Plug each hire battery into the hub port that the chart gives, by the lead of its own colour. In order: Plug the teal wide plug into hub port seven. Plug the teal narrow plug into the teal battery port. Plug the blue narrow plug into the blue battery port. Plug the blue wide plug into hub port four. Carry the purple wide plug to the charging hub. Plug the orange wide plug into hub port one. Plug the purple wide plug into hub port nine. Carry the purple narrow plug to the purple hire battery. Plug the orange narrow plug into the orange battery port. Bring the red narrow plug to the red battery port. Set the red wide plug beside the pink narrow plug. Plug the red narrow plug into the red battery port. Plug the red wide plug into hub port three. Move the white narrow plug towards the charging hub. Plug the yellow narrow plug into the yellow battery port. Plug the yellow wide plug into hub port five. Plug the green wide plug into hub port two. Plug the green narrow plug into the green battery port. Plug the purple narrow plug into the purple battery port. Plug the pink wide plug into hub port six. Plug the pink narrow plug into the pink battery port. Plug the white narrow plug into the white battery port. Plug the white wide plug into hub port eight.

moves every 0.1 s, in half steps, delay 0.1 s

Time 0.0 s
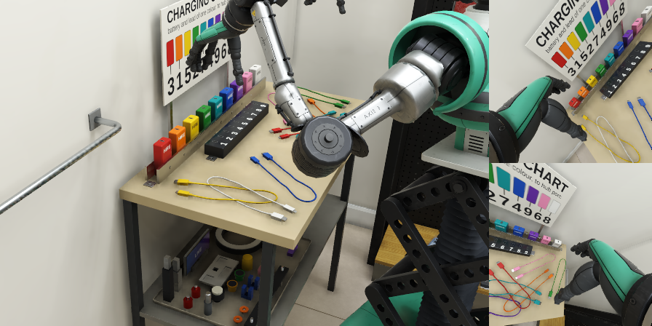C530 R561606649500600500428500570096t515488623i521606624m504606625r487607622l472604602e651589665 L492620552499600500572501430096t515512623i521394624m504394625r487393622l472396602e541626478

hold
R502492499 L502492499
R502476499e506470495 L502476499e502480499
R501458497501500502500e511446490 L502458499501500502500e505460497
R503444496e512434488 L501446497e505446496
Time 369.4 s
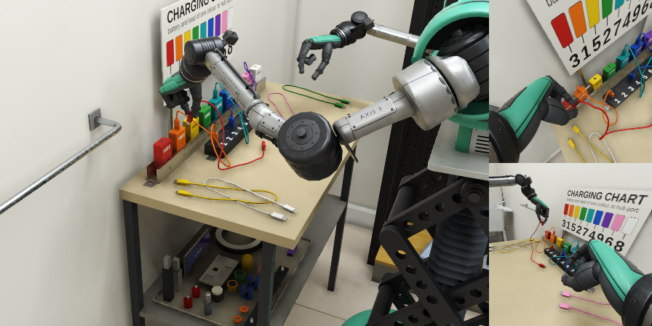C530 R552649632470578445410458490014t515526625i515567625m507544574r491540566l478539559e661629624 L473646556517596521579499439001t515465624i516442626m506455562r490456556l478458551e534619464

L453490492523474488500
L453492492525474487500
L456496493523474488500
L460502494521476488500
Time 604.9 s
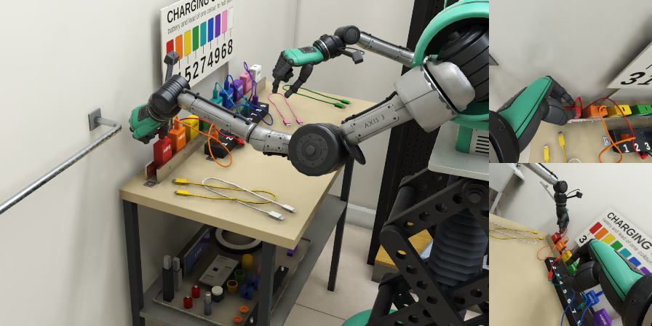C530 R530649594455589492420456459014t515526624i515567626m506543574r490540566l479539559e652638616 L456659555526576560597482482001t510465624i516444626m507455562r490457556l478458551e540627478

R450500413535496515500e443538451
R452500412534496513500e442534447
R452500412536494512500e440528443
R450500413537494514500
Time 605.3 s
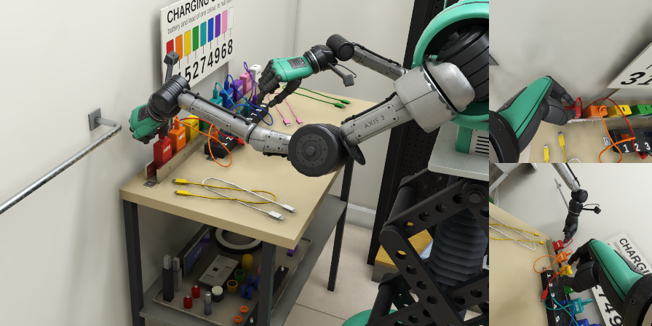C530 R521649578447584509425459447014t515526624i515567626m506543574r490540566l479539559e639646607 L456659555526576560597482482001t510465624i516444626m507455562r490457556l478458551e540627478

R450500413537496514500
R453504414534496513500
R455504417532496514500
R456502425532496512500e446494471
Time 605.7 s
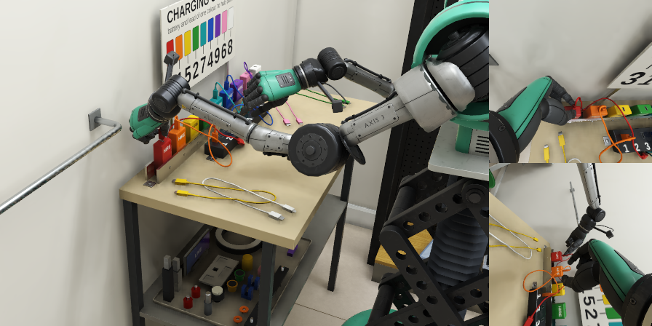C530 R509648558438572530432469434014t515526624i515567626m506543574r490540566l479539559e627650594 L456659555526576560597482482001t510465624i516444626m507455562r490457556l478458551e540627478

R468500442524496509500e449486498
R480500465516498506500e463484510 L501508502
R491502484e482492508
hold
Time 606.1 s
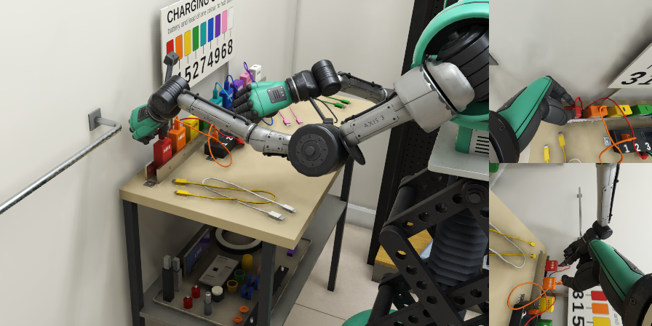C530 R503648548433563540434476428014t515526624i515567626m506543574r490540566l479539559e617648591 L456660555526576560597482482001t509465624i516444625m507455562r490457556l478458551e540627478

Lt504481494i503515495
hold
R498500501
hold
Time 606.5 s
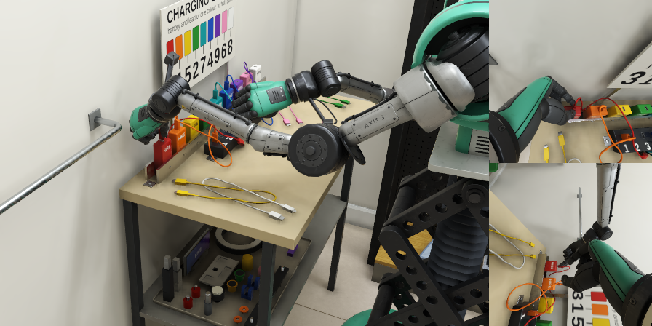C530 R503648548433563540435476428014t515526624i515567626m506543574r490540566l479539559e616647591 L456660555526576560597482482000t508464624i518444626m507455562r490457556l478458551e540627478

hold
hold
L504502498499488503500t507479492i501518492
L505498498502478504500t508478492
L505498498502484504500
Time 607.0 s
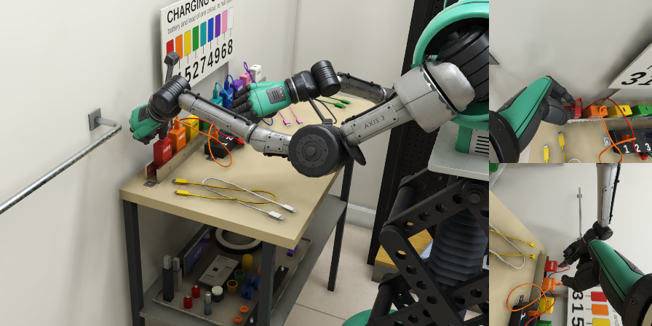C530 R503648548433563540435476428014t515526624i515567626m506543574r490540566l479539559e616647591 L456659555525576560597482483000t508464624i518445626m507455562r490457556l478458551e541628478

L504500498501492502500
L502500499500492500500
L502502499500492500500
L501502502500502500500
